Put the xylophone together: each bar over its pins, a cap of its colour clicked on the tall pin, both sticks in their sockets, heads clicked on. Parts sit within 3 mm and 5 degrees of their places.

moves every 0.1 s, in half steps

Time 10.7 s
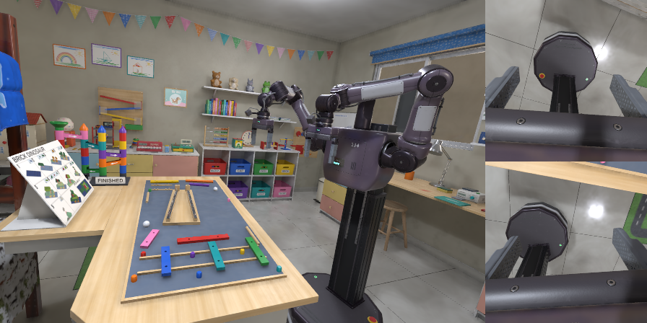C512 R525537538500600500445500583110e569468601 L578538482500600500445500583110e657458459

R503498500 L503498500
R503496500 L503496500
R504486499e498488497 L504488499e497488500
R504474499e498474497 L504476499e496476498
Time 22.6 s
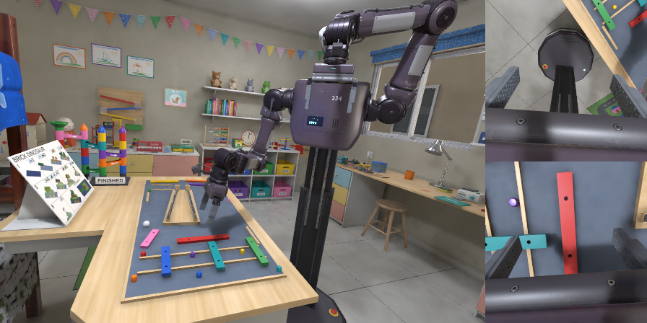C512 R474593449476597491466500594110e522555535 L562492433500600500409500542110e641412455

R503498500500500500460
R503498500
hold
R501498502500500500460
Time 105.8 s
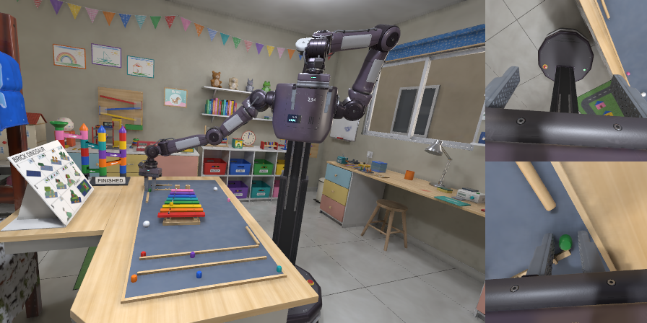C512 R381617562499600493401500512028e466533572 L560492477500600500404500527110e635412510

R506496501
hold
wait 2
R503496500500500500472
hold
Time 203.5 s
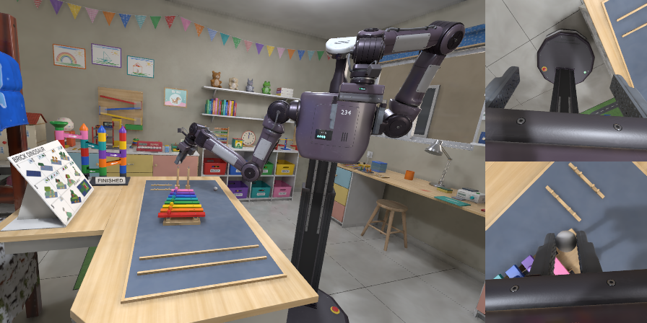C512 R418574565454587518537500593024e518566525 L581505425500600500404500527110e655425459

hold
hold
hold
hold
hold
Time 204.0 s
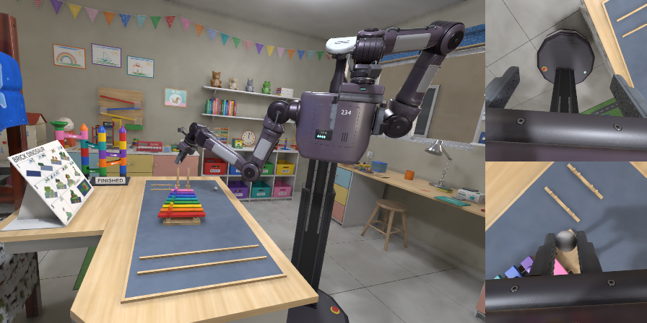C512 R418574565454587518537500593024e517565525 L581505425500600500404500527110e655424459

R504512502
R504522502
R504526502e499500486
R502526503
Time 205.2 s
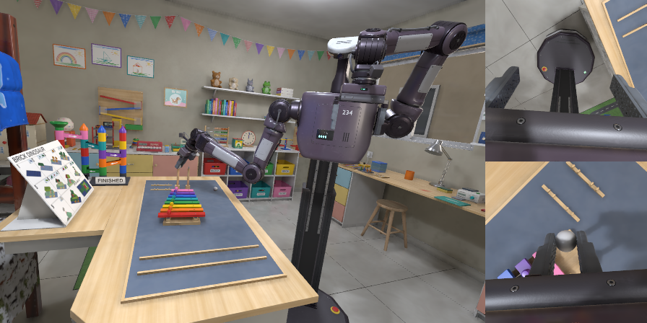C512 R419580565451585520537500593024e518566518 L582505425500600500404500527110e655424459

R501518502
R500504503
R498502504
hold
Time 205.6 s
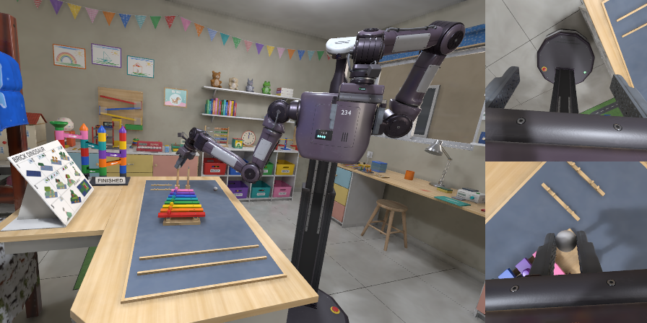C512 R418580565453586519538500593024e518566521 L580505425500600500404500527110e655425459

hold
hold
R503496500500500500500
hold
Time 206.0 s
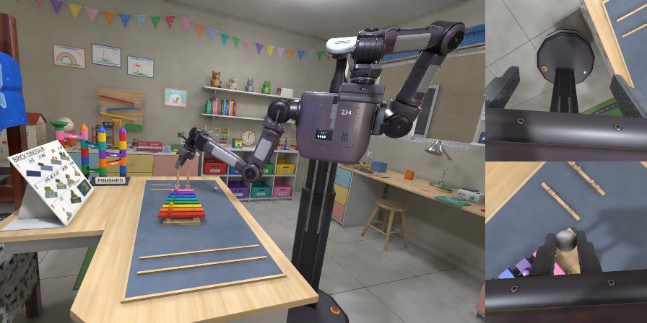C512 R418580565453586519538500593024e518566521 L581505425500600500404500527110e655424459

hold
hold
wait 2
R503498500500500500516
hold
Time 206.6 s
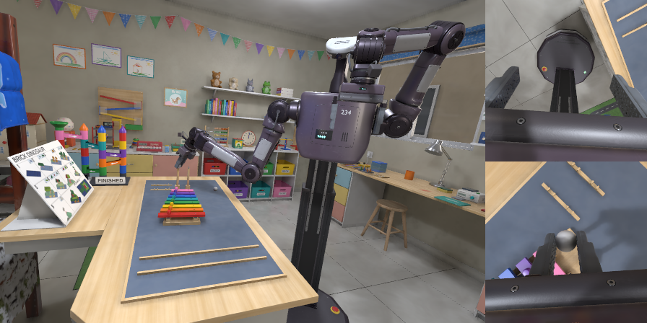C512 R418580565453586519538500593024e518566521 L581505425500600500404500527110e655424459

R502500503
hold
hold
hold
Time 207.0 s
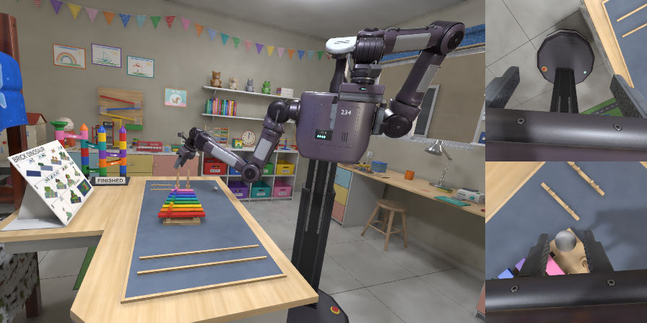C512 R418580565453586519538500593040e518566521 L581505425500600500404500527110e655424459

R503492500
R503480500
R515468506501508502500
R536460521502524506500
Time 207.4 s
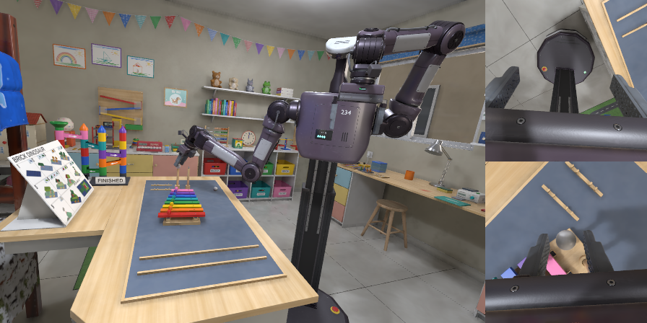C512 R419576565454586520540500592040e519566525 L581505425500600500404500527110e655424459

R558468531500538507500
R576484541501548504500
R584504542500554500500
R584522542495556494500e560464600
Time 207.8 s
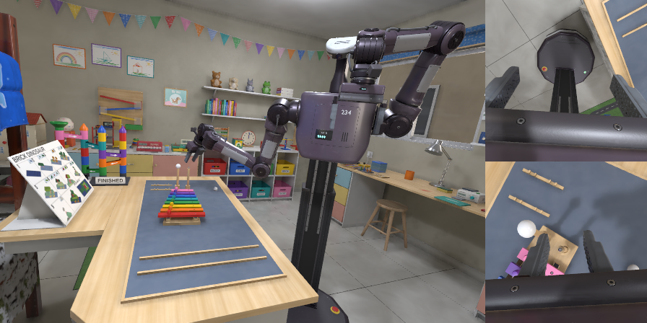C512 R434573573461584537569501573040e532563545 L581505425500600500404500527110e655424459

R580538540492556493500
R574550535498556497500
R568560531499556498500
R564564529500558500500
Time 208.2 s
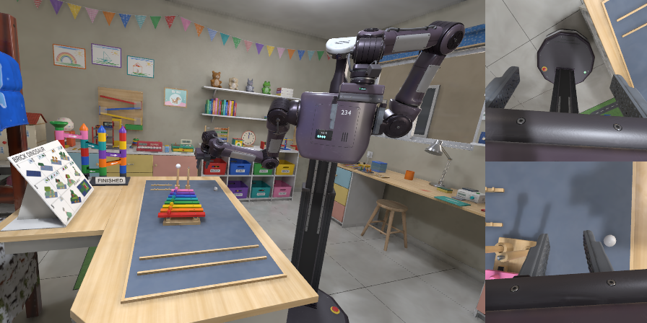C512 R450584581482586547593500537040e542555560 L581505425500600500404500527110e655425459

R562564526498556501500
R561566524498556501500
R558564524500554500500
R554560522500550500500
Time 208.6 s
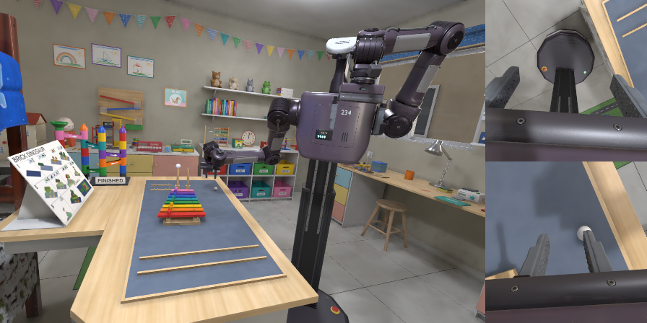C512 R463598587502586550600500495040e544551564 L581505425500600500404500527110e655425459

R545548516500540500500
R530532510499528498500
R516516505499514498500
R507504502498504501500
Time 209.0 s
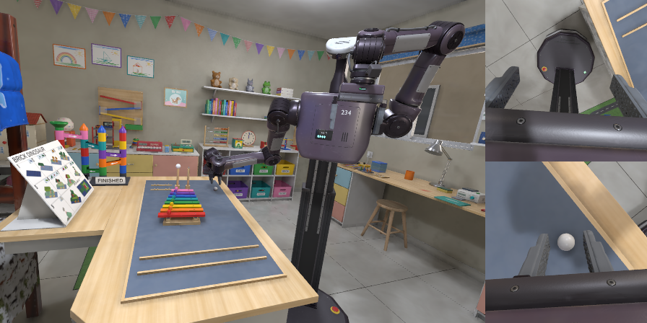C512 R470606589514586548596500473040e543552564 L581505425500600500404500527110e655425459

hold
R503498500500500500500
hold
hold
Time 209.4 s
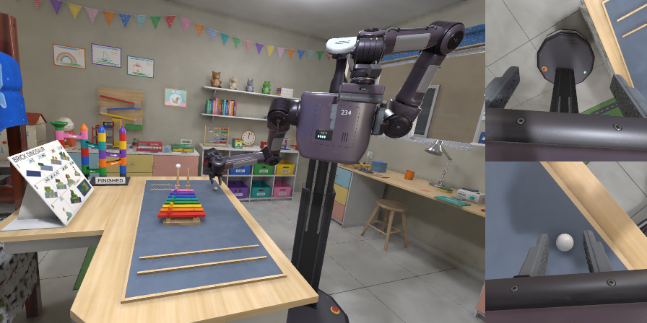C512 R470606589514587548596500472040e544552563 L581505425500600500404500527110e655425459

R500508503
R498520501
R498532501
R498536501
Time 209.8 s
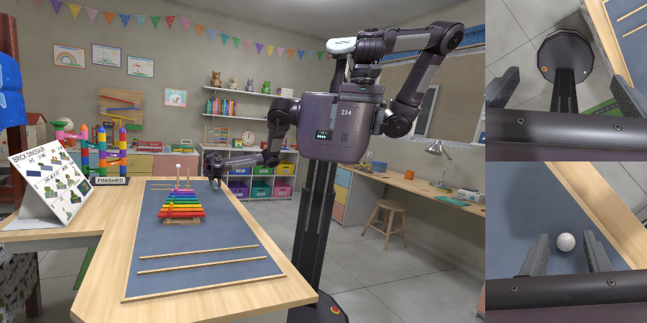C512 R470611589514587548596500473040e543555560 L581505425500600500404500527110e655425459

R501532502
R503524500
R503512500
hold
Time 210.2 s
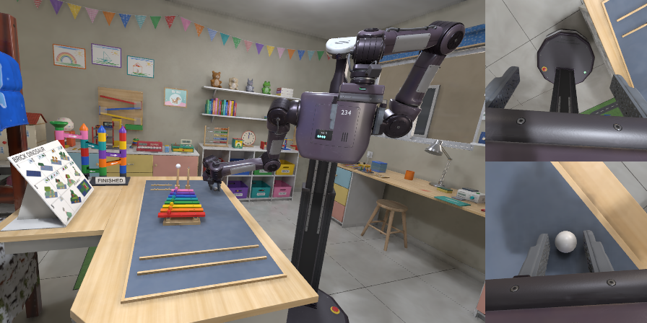C512 R470616589514587548596500473040e542559555 L581505425500600500404500527110e655425459

hold
R501500502500500500460
hold
hold
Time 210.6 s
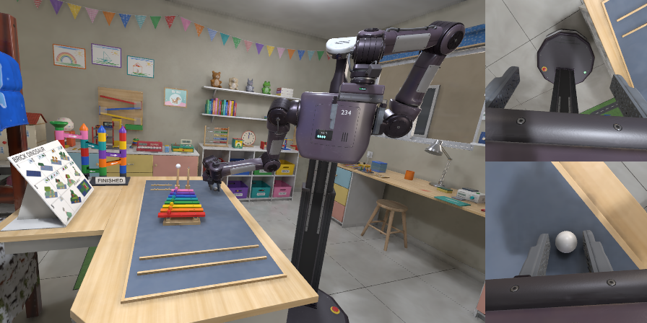C512 R470616589514586548596499473032e542559554 L581505425500600500404500527110e655425459

R503498500
hold
hold
R501496502
R501484502
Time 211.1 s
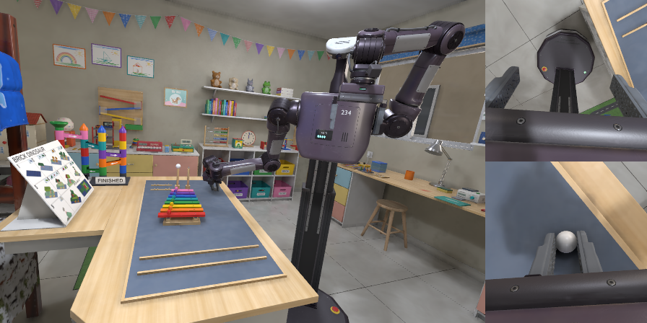C512 R470616589514586548596499473024e542558555 L581505425500600500404500527110e655425459

R503464500498498501500
R500436500498490501500
R494414499500480500500
R486402495500472500500
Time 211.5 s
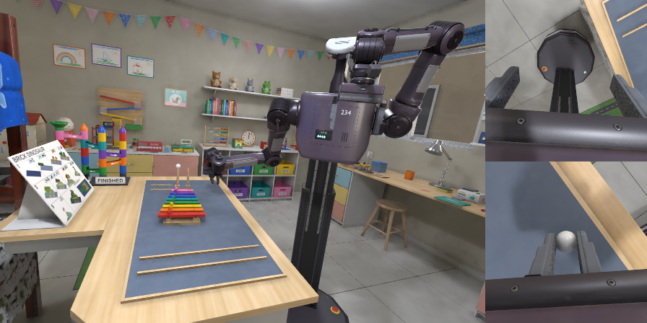C512 R469603589510587549598500480024e545552564 L581505425500600500404500527110e655425459

R477402490500468500500
R459408478500466500500e492482519
R438416467500464500500e474500502
R415436454500462500500
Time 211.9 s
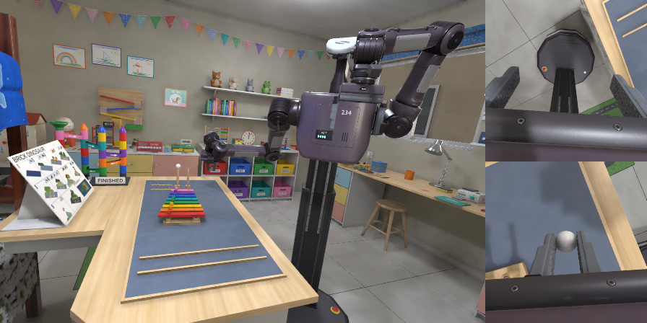C512 R460583584497587550600500507024e543547569 L581505425500600500404500527110e655425459

R401458445500460500500
R401472445500462500500
R410476450501466502500
R434482462500474503500
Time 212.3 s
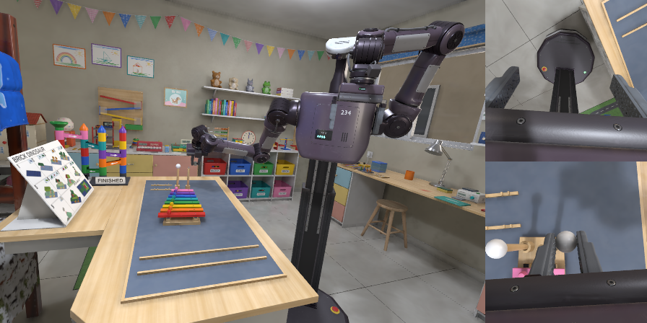C512 R438576572484586547594499534024e528550564 L580505425500600500404500527110e655425459

R460488477498484501500
R484494492
R499498498
hold
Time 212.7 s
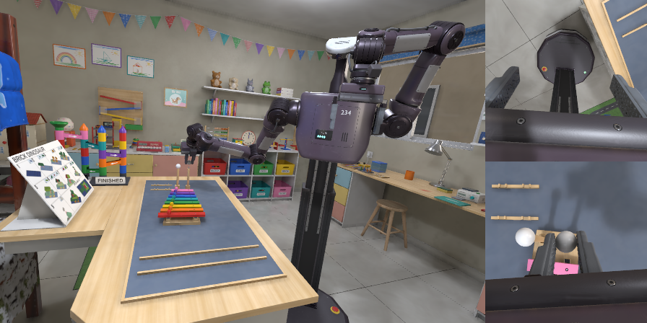C512 R432574569480587546591500541024e524552561 L581505425500600500404500527110e655425459

hold
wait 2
R502510503
R501522502
R503526500
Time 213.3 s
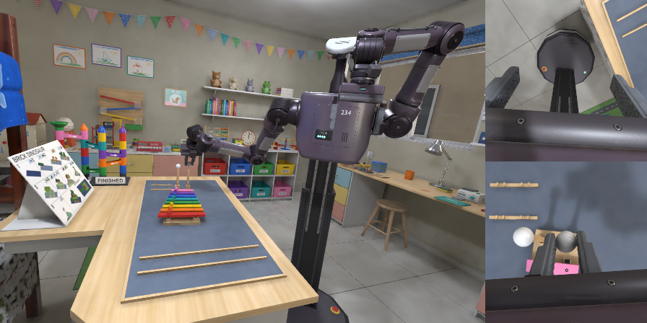C512 R432577569480587546591500541024e524552560 L581505425500600500404500527110e655425459

R503526500
R504526502
R505530504
R505534504
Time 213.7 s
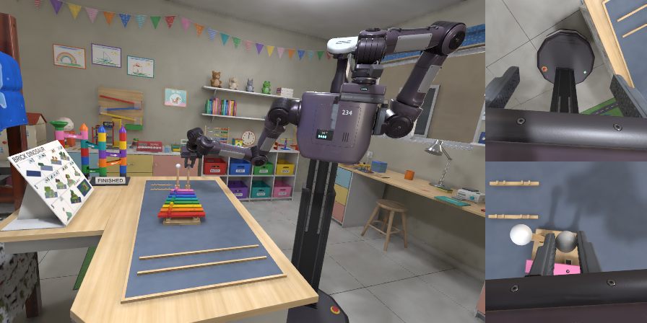C512 R432579568478586546591501541024e525554559 L582505424500600500404500527110e655424459

R505538504499500496500
hold
R503528508496500495500
R500514507
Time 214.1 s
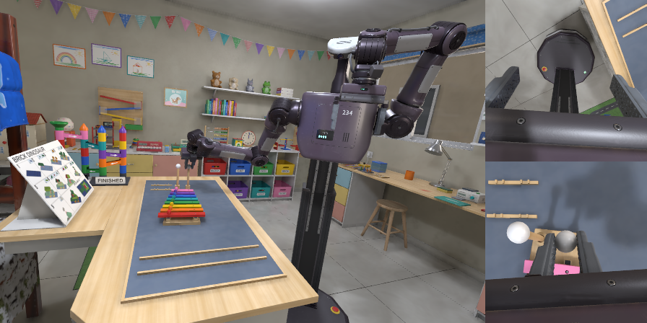C512 R432581568478585547591501542024e526554559 L582505425500600500404500527110e655425459

R500502507
R501500504
hold
hold
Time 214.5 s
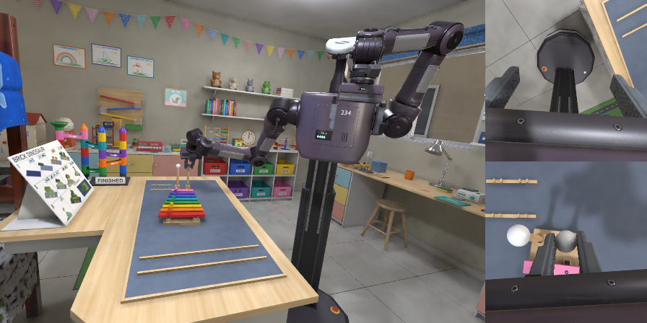C512 R432581569480586546591499541024e525554559 L580505425500600500404500527110e655425459

hold
R504516502
R504530502
R506532501
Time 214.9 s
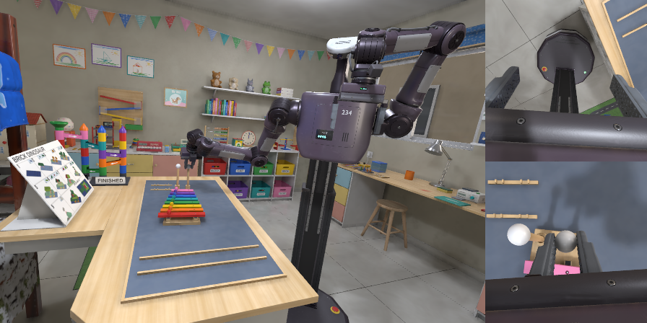C512 R432581568478586547591501542024e526554558 L582505425500600500404500527110e655424459

R505532504
hold
hold
hold
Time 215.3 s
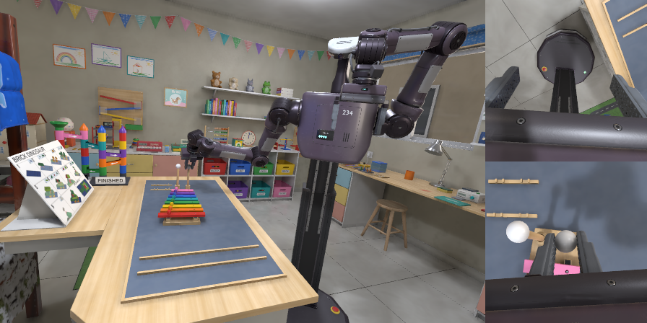C512 R432581568478585547591501542024e526554558 L582505425500600500404500527110e655425459

hold
R503514508
R500504507
R498500507
